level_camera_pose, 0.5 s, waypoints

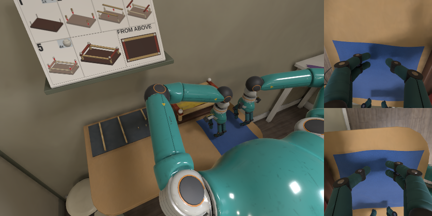R 410 679 602, 2 100 -2, 39 -3 -92, 34, tips 0 -26 145, 12 25 147, -12 25 147. L 253 680 533, 2 100 -2, -39 3 92, 34, tips 0 26 145, 12 -25 147, -12 -25 147. Base. Camera 719, -2 69 72, 100 3 0
R602670400502600498539497408034t500500500i500500500m500500500 L563670383502600498461503592034t500500500i500500500m500500500 B500500500

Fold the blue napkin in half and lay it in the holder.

R603674400 L563674383t500499500
